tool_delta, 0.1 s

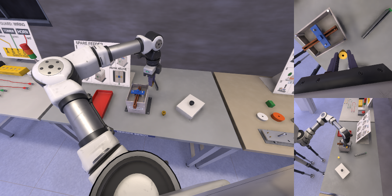R 27 413 483, 0 100 0, 43 0 90, 25. Base. Camera 582, 0 75 66, 100 0 0

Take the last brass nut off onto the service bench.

R475540522499500519494 B500500500
